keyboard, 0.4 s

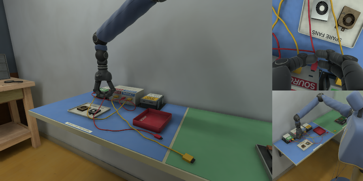R -199 277 852, 3 100 -2, -97 4 26, 0, tips 0 -13 158, 15 3 159, -15 11 160. Base. Camera 332, 0 26 97, 100 -2 0

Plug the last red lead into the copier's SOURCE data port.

> d3 f6 w6 e2
